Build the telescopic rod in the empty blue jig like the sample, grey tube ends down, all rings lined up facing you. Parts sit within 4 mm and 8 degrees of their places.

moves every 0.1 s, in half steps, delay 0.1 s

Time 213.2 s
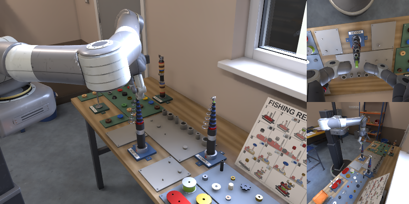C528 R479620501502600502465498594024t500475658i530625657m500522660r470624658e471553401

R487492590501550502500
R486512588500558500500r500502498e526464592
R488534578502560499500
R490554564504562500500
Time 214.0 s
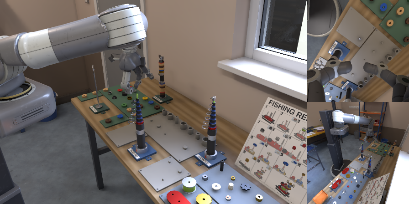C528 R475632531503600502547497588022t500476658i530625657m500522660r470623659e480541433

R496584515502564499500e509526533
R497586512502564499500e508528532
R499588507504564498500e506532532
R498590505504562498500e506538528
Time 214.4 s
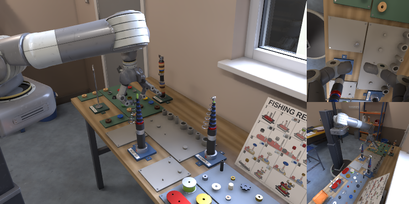C528 R474653535504600501587496549022t500476658i530625657m500522660r470623659e482548444

R498590505504560498500e506544531
R497590504502554499500e505546529
R498584501502546499500e502546528
R500570500501536497500e501542517
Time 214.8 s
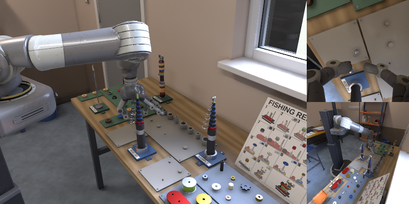C528 R474671536505600500599495512022t500476658i530625657m500522660r470623659e483556449

R500550500501524497500e501532513
R500528500502512499500
R500512500502504499500
hold
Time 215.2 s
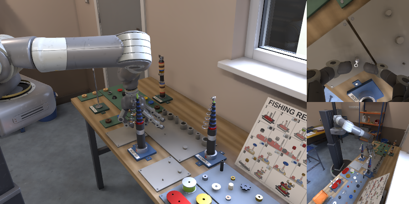C528 R474682536506600499599494491022t500476658i530625657m500522660r470623659e483562453

hold
hold
hold
R499512498
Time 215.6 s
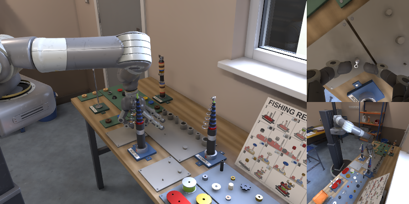C528 R474683536506600500599494491022t500476658i530625657m500522660r470623659e483563452

R499526498
R500530500
R501524502t500504500m500496500r500502498
R499518498t500505500m500495500
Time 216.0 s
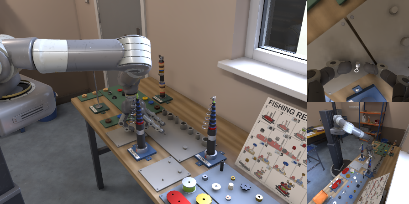C528 R474688536506600500599494491021t500477658i530625657m500521660r470623659e483566454

R499510498m500495500
Rt500504500m500495500
Rt500503500m500495500
Rt500503500m500495500
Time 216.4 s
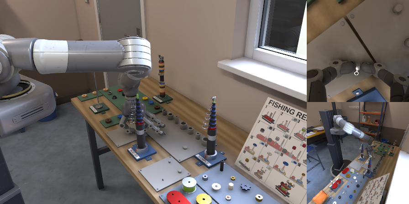C528 R474690536506600500599494491010t500481658i530625657m500515660r470622660e483567454

R500502500t500499500m500499500
Rt500501499i500498502m500497498r500501499
Rt500502498i500493506m500496497r500497502
Ri500493506r500494505
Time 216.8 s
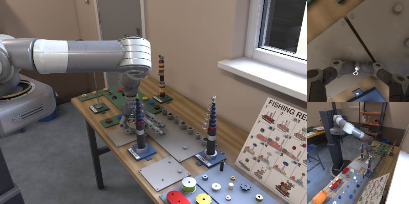C528 R474690536506600500599494491008t500482657i530622659m500513660r470620662e483567454

Rt500503499i500492506m500495498r500493505
R502496499i500492506r500495503
R502476499i500492506r500497502e501490493
R500452500i500492505e502470490
